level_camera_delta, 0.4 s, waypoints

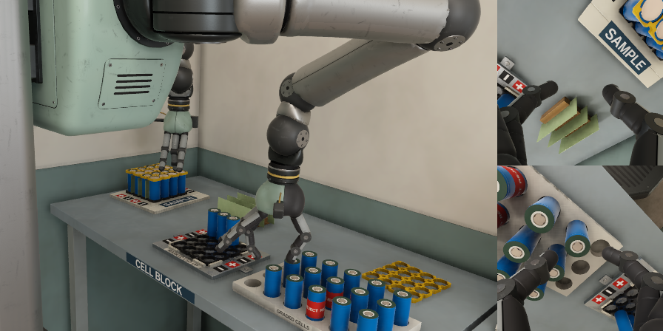R 70 406 921, -4 100 0, -100 -4 3, 47, tips 0 -33 144, 23 102 129, 0 31 146, -23 101 131. L -178 354 1392, 0 100 0, 6 0 100, 47, tips 0 34 145, 23 -100 132, 0 -32 147, -23 -100 132. Base. Camera 511, 1 25 97, 100 -5 0

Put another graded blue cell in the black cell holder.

R501516500500500500501t500501500i500500500m500500500r500502498 L500500501500500500499t500500500i500497497m500501500r500497497 B500500500
